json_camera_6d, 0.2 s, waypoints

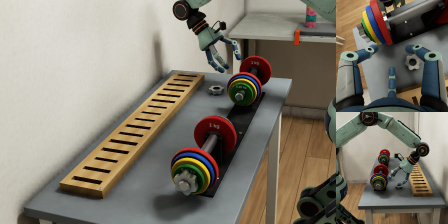R 216 -173 1624, 61 80 0, -79 60 -11, 69, tips 0 -43 147, 37 21 146, -37 22 146. Base. Camera 635, -6 -91 -42
{"arm": {"position": [0.216, -0.173, 1.624], "rotation": [0.089, -0.072, -0.993, -0.790, 0.602, -0.114], "gripper": 0.069, "thumb": [0.000, -0.043, 0.147], "index": [0.037, 0.021, 0.146], "middle": [-0.037, 0.022, 0.146]}, "base": [0.000, 0.000, 0.000]}

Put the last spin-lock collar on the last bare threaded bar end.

{"arm": {"position": [0.188, -0.139, 1.602], "rotation": [0.008, 0.303, -0.953, -0.727, 0.656, 0.202], "gripper": 0.070, "thumb": [0.000, -0.043, 0.146], "index": [0.036, 0.021, 0.147], "middle": [-0.037, 0.022, 0.146]}, "base": [0.000, 0.000, 0.000]}
